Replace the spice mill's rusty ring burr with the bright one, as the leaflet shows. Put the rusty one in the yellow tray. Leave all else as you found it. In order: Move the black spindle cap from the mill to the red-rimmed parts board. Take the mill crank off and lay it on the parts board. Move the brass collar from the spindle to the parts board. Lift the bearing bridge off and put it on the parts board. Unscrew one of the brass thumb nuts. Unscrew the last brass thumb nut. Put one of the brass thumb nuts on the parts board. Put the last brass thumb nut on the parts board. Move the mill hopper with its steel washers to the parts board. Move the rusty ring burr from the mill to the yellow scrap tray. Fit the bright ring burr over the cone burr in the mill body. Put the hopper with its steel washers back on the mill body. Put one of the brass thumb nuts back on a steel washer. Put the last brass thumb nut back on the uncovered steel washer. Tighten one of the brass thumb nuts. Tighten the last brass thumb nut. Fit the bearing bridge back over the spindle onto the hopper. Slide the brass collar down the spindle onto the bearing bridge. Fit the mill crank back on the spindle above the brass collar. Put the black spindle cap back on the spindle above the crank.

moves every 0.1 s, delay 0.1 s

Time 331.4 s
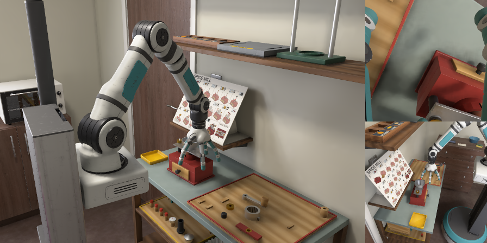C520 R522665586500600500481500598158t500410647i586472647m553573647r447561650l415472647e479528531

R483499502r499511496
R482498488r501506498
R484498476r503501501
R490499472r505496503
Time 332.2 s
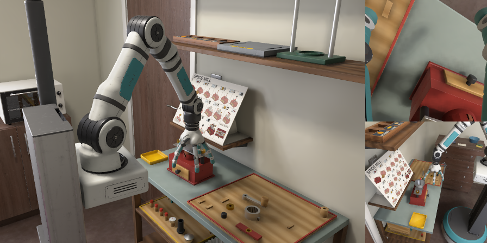C520 R516664579500600500480500598158t500409647i586472647m553573647r449575646l415472647e475523527

R515500521r498500500
R509499525r496505498
R501499525r495513495
R495499517r495515494
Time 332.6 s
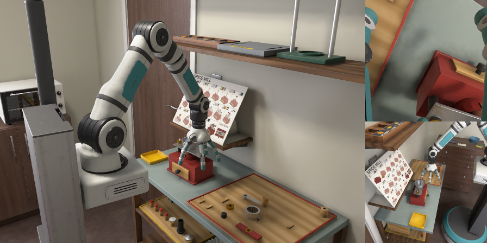C520 R522665586500600500481500598157t500410647i586472647m553573647r448560650l415472647e479528531

R495498507r498512495
R498498500r501504499
Rr503500501
Rr503498502
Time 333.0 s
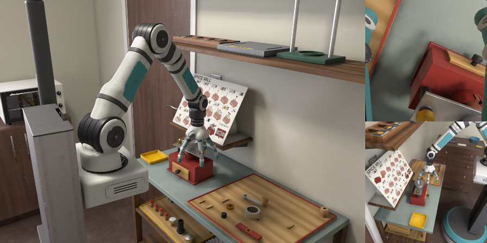C520 R521665591500600500481500598158t500410647i586472647m553573647r444575645l415472647e478529534

hold
R498499498r501498501
R492500495
R485500491
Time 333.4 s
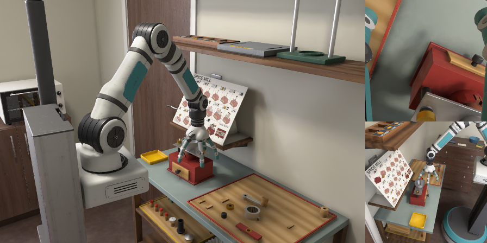C520 R521665591500600500481500598158t500409647i586472647m553573647r447574646l415472647e478529533

R483500482
R486499473
R494499470r504491504
R503499475r504488505
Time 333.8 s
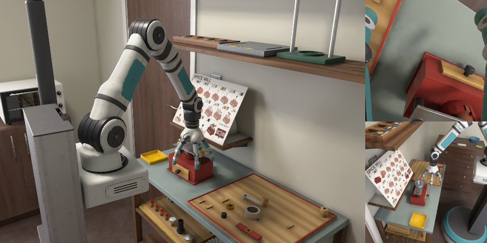C520 R514665585500600500480500598158t500409647i586472647m553573647r446583643l415472647e475525530

R512499489r500490503
R517500504r500498501
R516500517r498501500
R513499524
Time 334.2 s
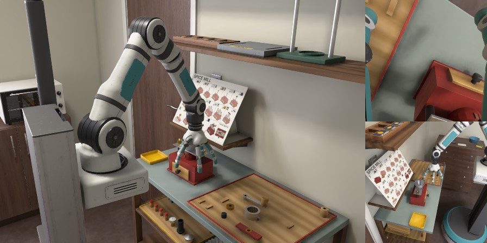C520 R519665580500600500480500598158t500410647i586472647m553573647r449570648l415472647e477525528

R505499525r496509497
R496499521r495514495
R486498509r498513495
R481499494r501508497
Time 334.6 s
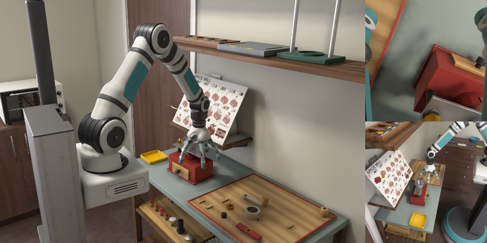C520 R521665590500600500481500598158t500410647i586472647m553573647r445572647l415472647e478529533

R483498481r502501500
R487498473r504497502
R494500471r505491505
R503500476r505488506
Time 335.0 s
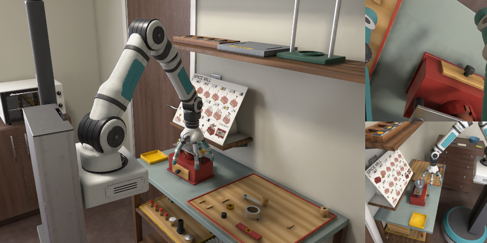C520 R514665584500600500480500598158t500409647i586472647m553573647r446584642l415472647e475525530

R513499490r501491503
R517499504r500497501
R516499517r498500500
R512499524r498501499
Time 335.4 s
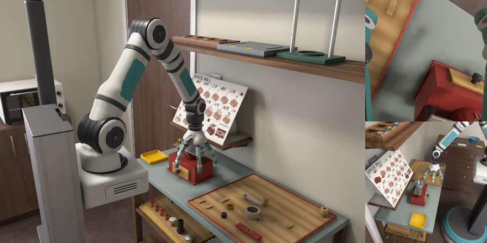C520 R519665580500600500480500598158t500410647i586472647m553573647r449571647l415472647e477525528

R505499525r494508496
R496500521r494515495
R487499509r497515495
R481499495r500509497
